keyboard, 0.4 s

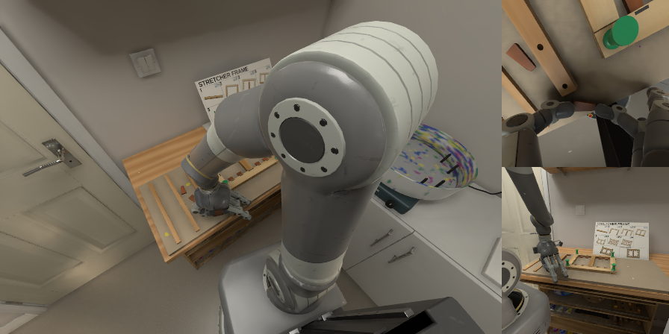R -117 661 316, 2 100 0, 99 -2 11, 32, tips 0 -29 158, 30 111 168, 0 26 160, -30 108 169. Camera 690, 0 78 63, 100 0 0

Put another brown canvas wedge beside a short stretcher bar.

> d39 r50 s1 q8 x15
